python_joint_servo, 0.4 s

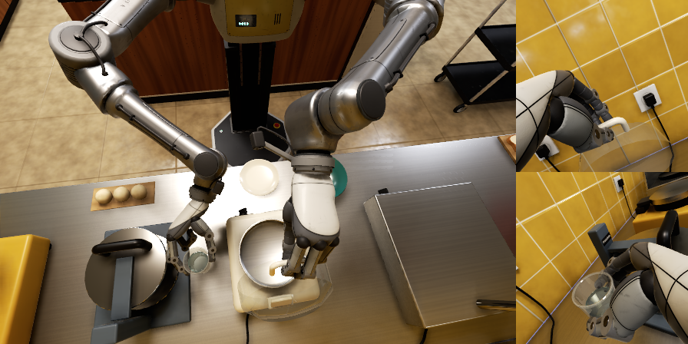R joints 83 49 -90 83 -153 71 -10, 841 -252 170, 82 22 -53, 25 -97 0, 42, tips 14 20 134, 25 78 135, 7 79 135, -11 47 60. L joints 106 27 -90 54 -122 40 -105, 882 -70 361, 48 -22 -85, -87 0 -49, 5, tips 17 -43 134, 26 -65 135, 7 -62 135, -11 -44 66. Torso joints 762. Camera 913 -144 778, -43 10 -90, 15 99 4
right.servo_j([1.453, 0.858, -1.568, 1.456, -2.679, 1.235, -0.167])
right.gripper.move(0.042)
right.move_thumb(0.014, 0.020, 0.134)
right.move_index(0.025, 0.078, 0.135)
right.move_middle(0.007, 0.079, 0.135)
right.move_ring(-0.011, 0.047, 0.060)
left.servo_j([1.851, 0.475, -1.578, 0.935, -2.133, 0.693, -1.828])
left.gripper.move(0.005)
left.move_thumb(0.017, -0.043, 0.134)
left.move_index(0.026, -0.065, 0.135)
left.move_middle(0.007, -0.062, 0.135)
left.move_ring(-0.011, -0.044, 0.066)
torso.move(0.762)

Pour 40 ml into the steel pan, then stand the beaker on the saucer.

right.servo_j([1.487, 0.884, -1.554, 1.474, -2.641, 1.244, -0.204])
right.gripper.move(0.028)
right.move_thumb(0.014, 0.040, 0.130)
right.move_index(0.024, 0.068, 0.133)
right.move_middle(0.007, 0.070, 0.132)
left.servo_j([1.853, 0.476, -1.578, 0.938, -2.134, 0.695, -1.825])
left.gripper.move(0.000)
left.move_thumb(0.017, -0.047, 0.133)
left.move_index(0.026, -0.064, 0.134)
left.move_middle(0.007, -0.060, 0.134)
left.move_ring(-0.011, -0.045, 0.066)
